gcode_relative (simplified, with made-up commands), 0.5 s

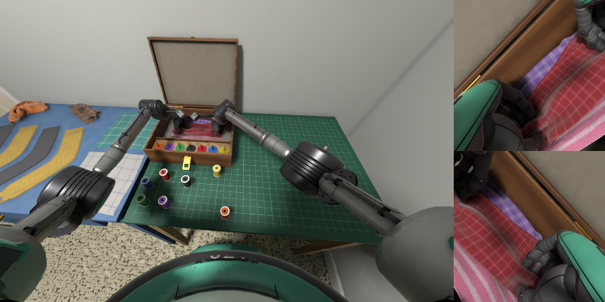R 638 52 25, -2 2 -100, 98 20 -2, 23, tips 15 29 124, 21 66 125, 4 68 125, -12 64 122, -27 66 110. L 652 219 26, -4 -2 -100, -96 29 3, 22, tips 15 -29 123, 21 -65 125, 4 -67 125, -13 -63 122, -28 -65 109. Base. Head 0 48. Camera 107 0 550, 62 0 -79, 0 -100 0

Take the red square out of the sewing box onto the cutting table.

T1 G91 G1 X-3.1 Y0.1 Z-0.6 A0.0 B0.0 C0.0 S19.3
T1 M100 (thumb) -1.0 -4.4 2.1
T1 M100 (index) 0.0 0.6 1.3
T1 M100 (middle) 0.0 -0.3 1.0
T1 M100 (ring) 0.0 -2.4 0.0
T1 M100 (little) -0.1 -2.1 0.0
T2 G91 G1 X-2.9 Y0.3 Z0.0 A0.0 B0.0 C0.0 S17.2
T2 M100 (thumb) -0.6 3.7 1.4
T2 M100 (middle) 0.0 1.2 0.0
T2 M100 (ring) 0.0 3.6 0.0
T2 M100 (little) -0.1 2.6 0.0
